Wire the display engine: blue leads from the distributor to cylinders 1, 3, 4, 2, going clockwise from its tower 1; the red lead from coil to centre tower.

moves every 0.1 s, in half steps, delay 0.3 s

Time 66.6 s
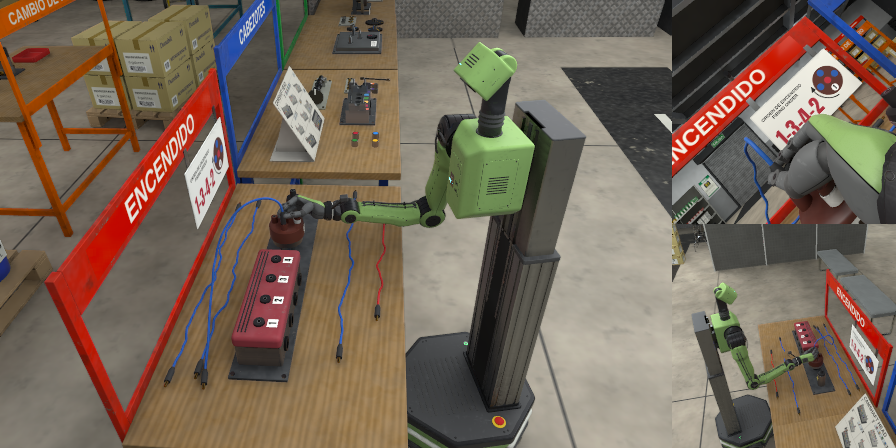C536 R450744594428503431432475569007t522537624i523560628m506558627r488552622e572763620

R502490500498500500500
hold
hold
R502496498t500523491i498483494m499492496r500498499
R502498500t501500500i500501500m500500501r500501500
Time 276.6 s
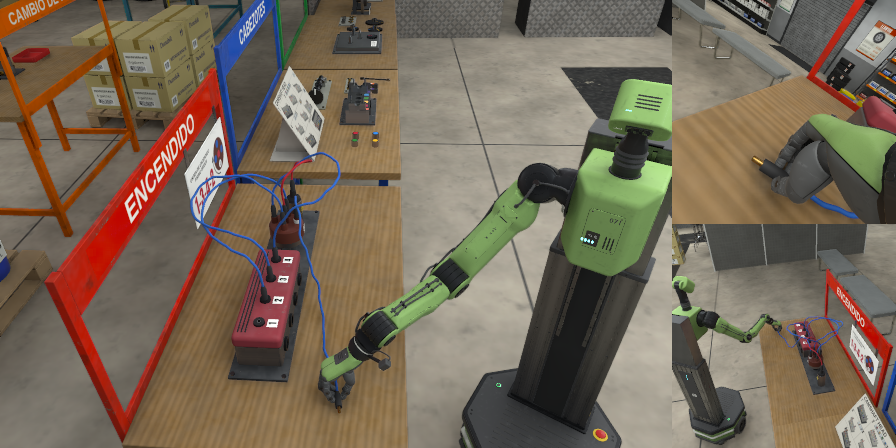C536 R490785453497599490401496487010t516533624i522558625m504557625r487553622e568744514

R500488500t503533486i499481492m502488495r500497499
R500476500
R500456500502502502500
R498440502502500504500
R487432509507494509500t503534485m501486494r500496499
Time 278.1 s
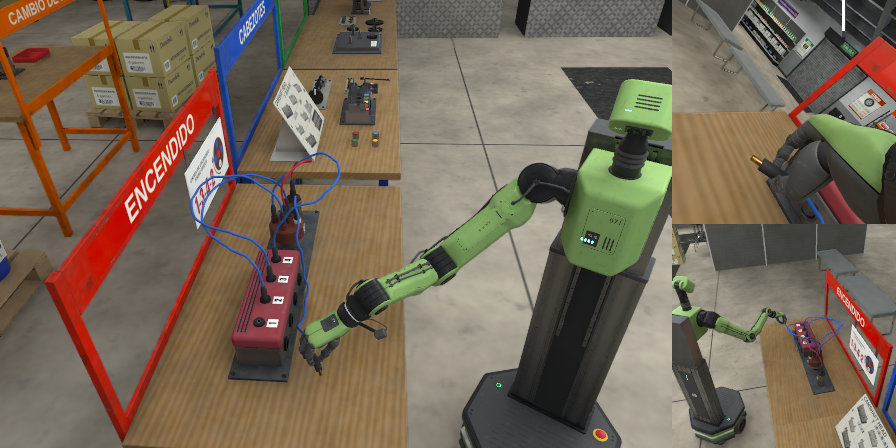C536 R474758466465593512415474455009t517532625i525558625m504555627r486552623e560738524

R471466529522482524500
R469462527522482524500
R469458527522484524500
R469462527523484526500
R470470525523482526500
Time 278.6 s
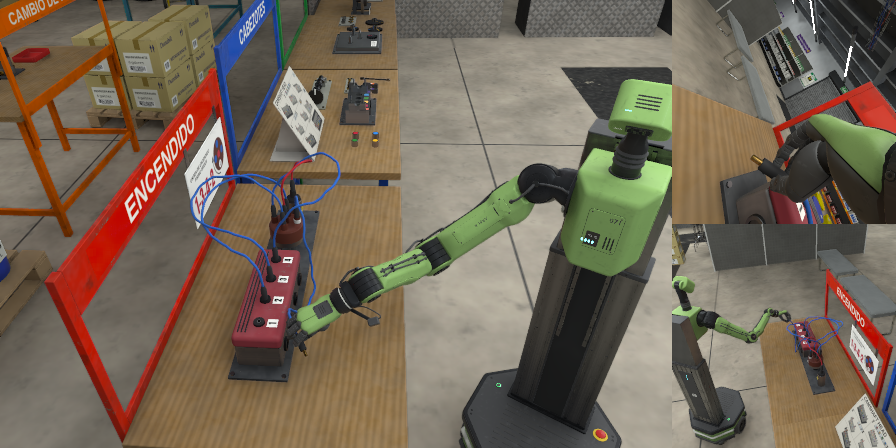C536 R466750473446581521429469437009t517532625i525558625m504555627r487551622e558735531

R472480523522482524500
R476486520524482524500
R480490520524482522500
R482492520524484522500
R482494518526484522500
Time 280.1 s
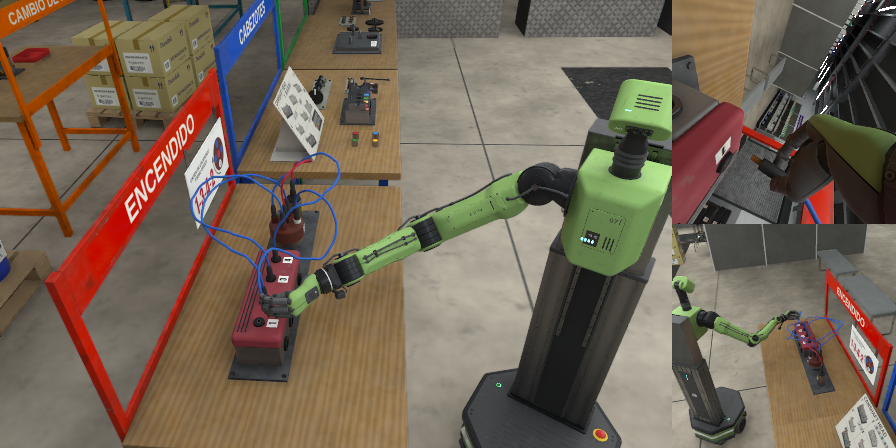C536 R446737489403513518482501402009t518532625i525558626m503555627r487551622e556730547

hold
R502500500500500500500
hold
hold
hold
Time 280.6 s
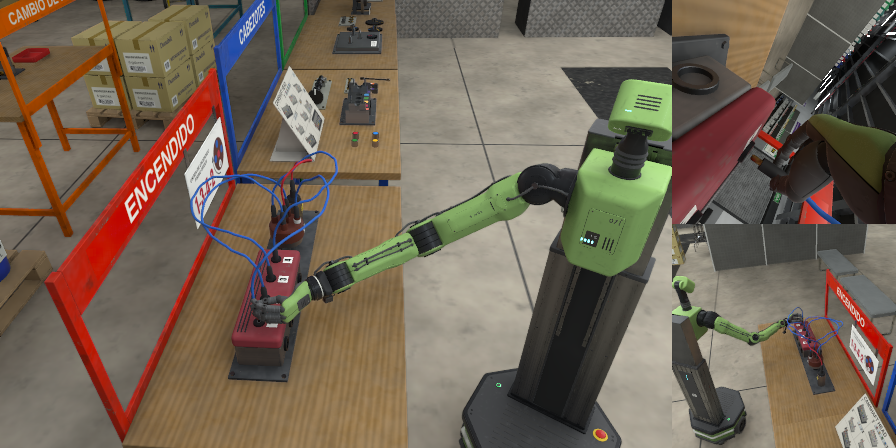C536 R441743490402506517483506402009t518532625i525558626m504555627r487551622e555731542

hold
hold
hold
hold
hold
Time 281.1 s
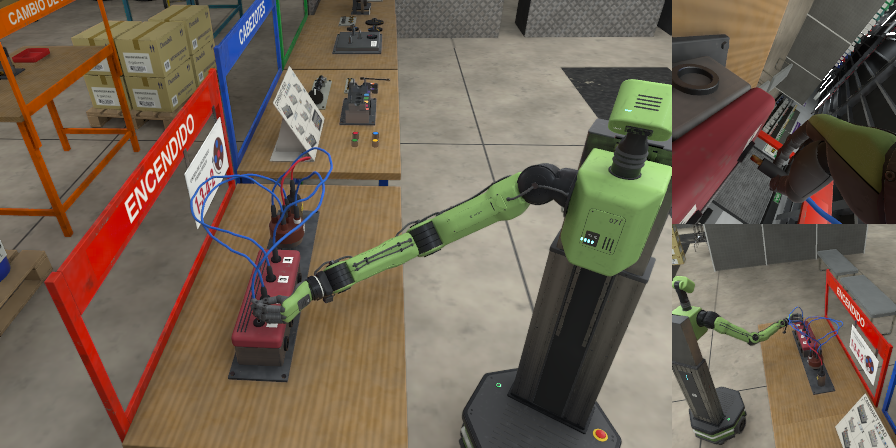C536 R441743490402507517483506402009t518532625i525558626m504555627r487551622e555731542

hold
hold
hold
hold
hold
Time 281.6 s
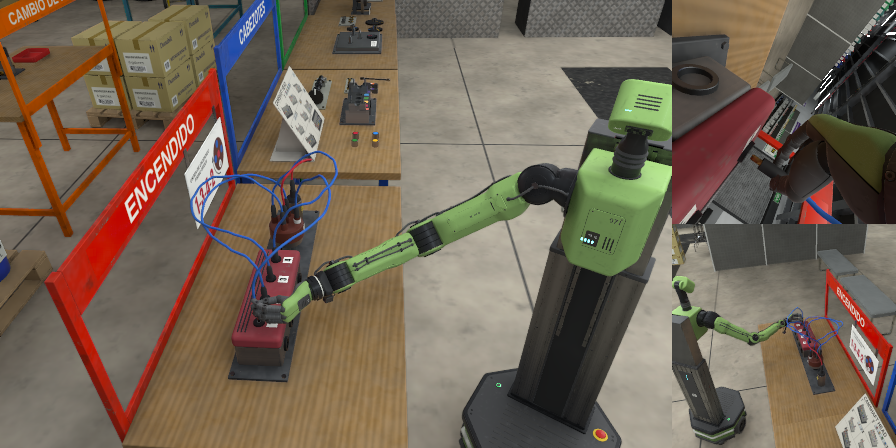C536 R441743490402507517483506402009t518532625i525558626m504555627r487551622e555731542

hold
hold
R502502500500496502500
R504504500501494506500
R502508500500494504500
R500508500
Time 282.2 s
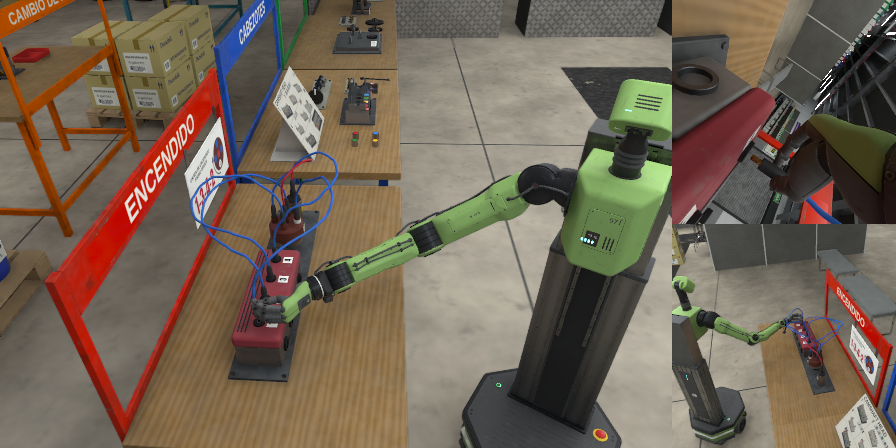C536 R441743490401506516484506401009t518532625i525558626m504555627r487551622e555731542

R502510500500498500500
R502508500
R502510500
R500508500
hold
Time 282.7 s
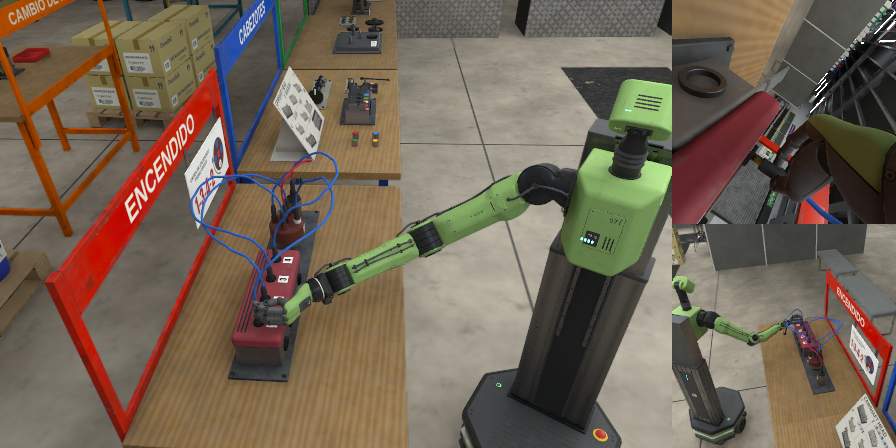C536 R442745490401504513487505401009t518532625i525558626m504555627r487551622e556732542

hold
hold
hold
hold
R498512500500502498500t503541479i495477489m501485492r501497499
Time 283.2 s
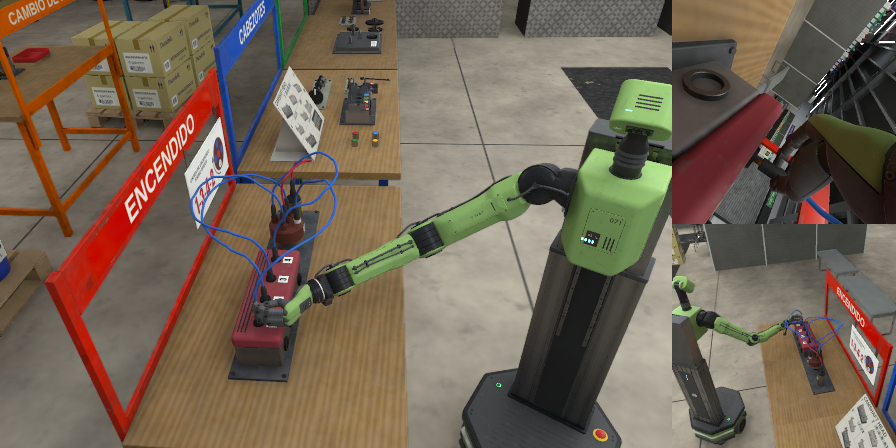C536 R442745490401503513487505401009t518532625i525558626m503555627r487551622e556732542

R496522500500502496500t503542478i495476489
R498532500501504494500t504543478m503484492
R498538500i499475488m505485492
R500542500501502494500i500474488m505484492r501497499
R500546504
R497544508
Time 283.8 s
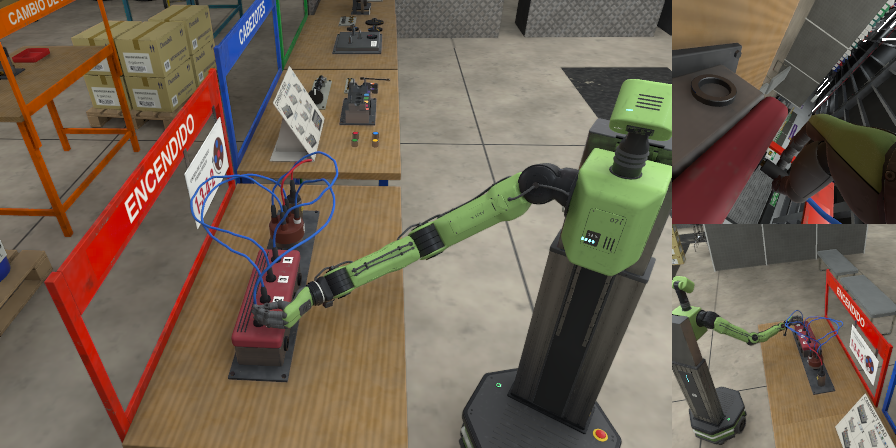C536 R442749490401505515486506401009t515533625i520558626m505556627r487551622e556732540

R495548509
R493548507503504492500
R490546503
R492542503t508544477m498482490r500496499
R496542502
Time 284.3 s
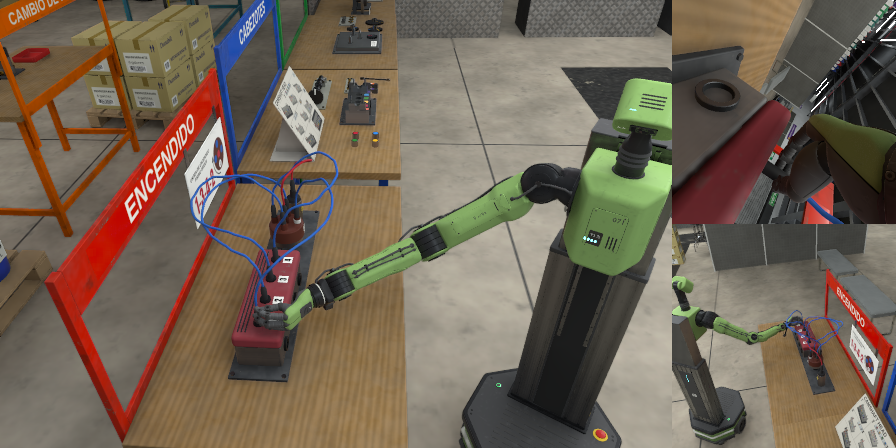C536 R442750489401505515485506401010t512532625i521557626m507556628r487551623e556733538

R498542504
R499538506501500494500
R499520506502500496500r503491496
R496504504502500498500
R496494504500500500500
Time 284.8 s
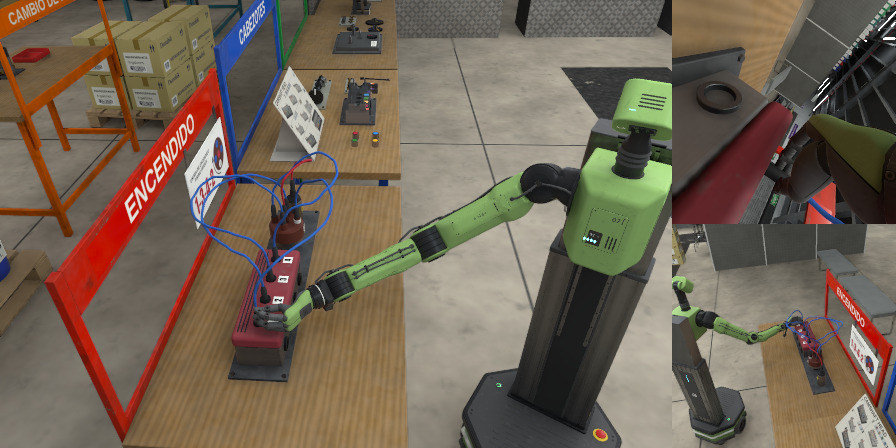C536 R442750489401505514486505401010t511532625i521557626m507556627r486551623e556733538

R498486502
R498486502
hold
hold
hold
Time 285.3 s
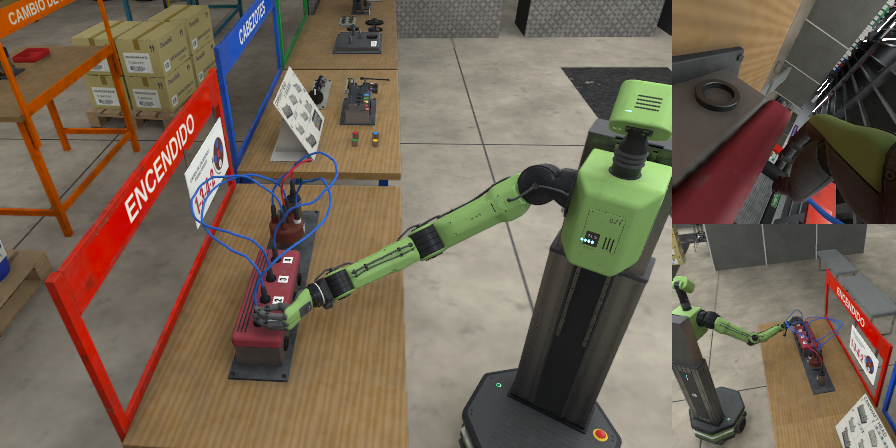C536 R442749490401506514486506401010t514531625i522557626m508556627r488549622e556733541

R498492500t506541481i498479490m497484492r500497497
R500494500498498502500t503520493i499496497m497498497r499511500
R506488499t502493499i500515500m498517499r499522500
R518480498500496500500t501483500i500516500m500519499r500527501
R534478495502496498500t500478500i500521499m500517498r501517500
R548478495503496494500t499485500i500512500m500511499r501511499
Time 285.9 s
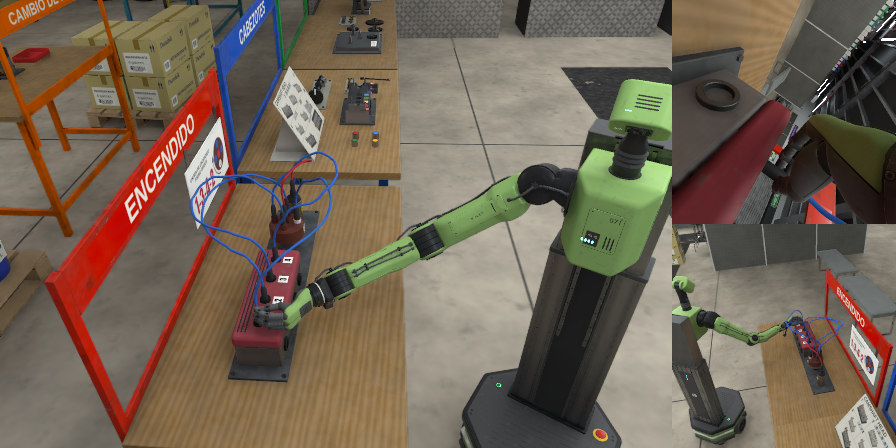C536 R442748490401506513487505401018t516531624i521564625m505564626r487564622e556733542

R558476492505496491500t500496500i500506500r500504499
R563472492505496491500
R571468491503496492500i500499500
R577466490503496492500
R575468491503496492500
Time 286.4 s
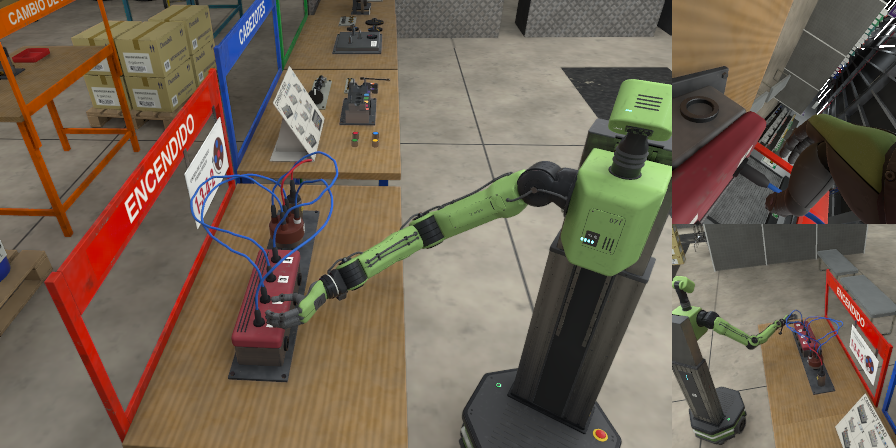C536 R457741488401511510491510401050t515514625i521580626m504579625r487579622e559731555

R567472491503496494500
R540484494
R514494499
hold
hold
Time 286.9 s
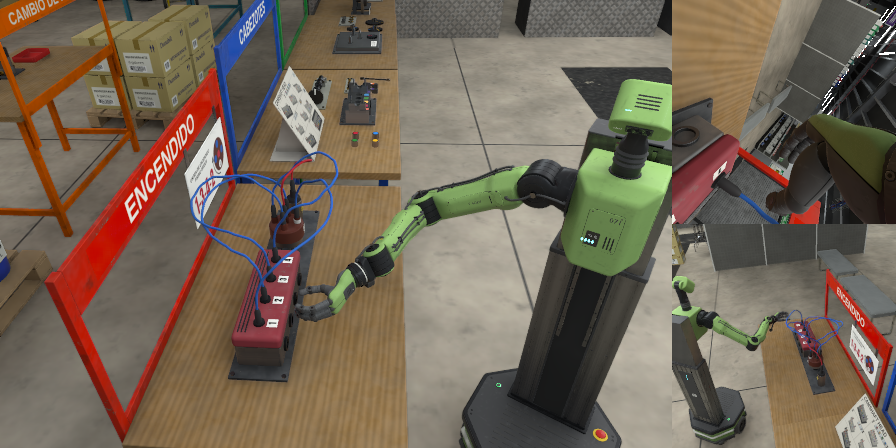C536 R472735485402517507495512401050t515515625i521579625m504579625r487579622e558721568

hold
R500500500
hold
hold
hold
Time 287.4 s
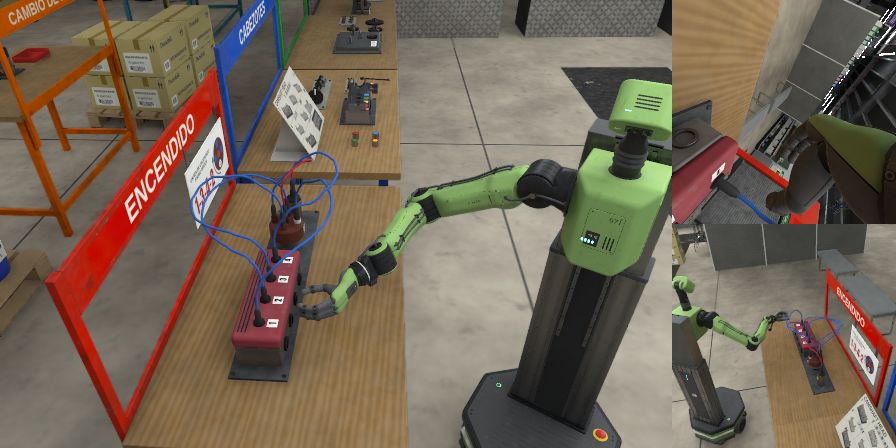C536 R472735486402517507495513401050t515515625i521579625m504579625r487579622e558721568

hold
hold
hold
hold
hold
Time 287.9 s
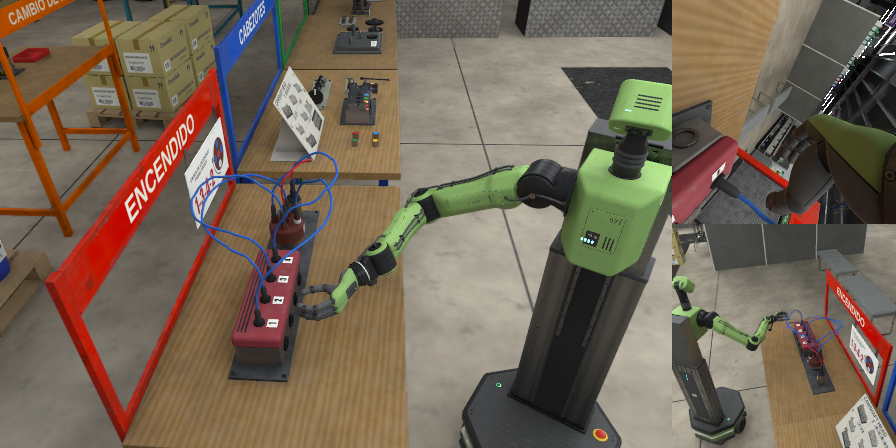C536 R472735486402517507495513401050t515515625i521579625m504579625r487579622e558721568

done
